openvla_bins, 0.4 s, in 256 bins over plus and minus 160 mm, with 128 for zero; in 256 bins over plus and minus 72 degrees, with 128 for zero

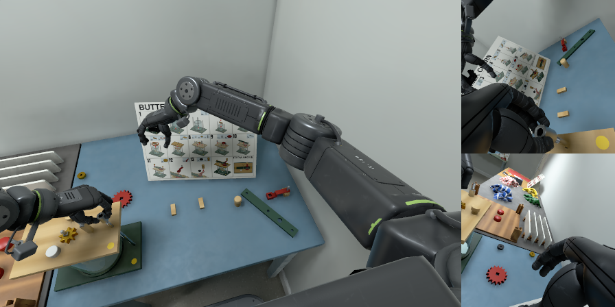R -216 -31 628, -19 75 63, -98 -20 -5, 46, tips 13 10 104, 20 68 105, 5 69 105, -9 34 55, -18 33 50. L -305 148 512, 0 61 79, -72 55 -43, 9, tips 13 -28 104, 20 -49 105, 5 -50 105, -9 -36 47, -18 -36 43. Base. Camera 739, 0 -62 -79

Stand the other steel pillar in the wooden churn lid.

128 128 128 128 128 128 144 128 128 128 128 128 128 128 128 128 128 128 128 128 128 128 128 135 137 129 127 128 0 128 128 128 128 128 128 128 128 128 128 128 128 128 128 128 128 128 128
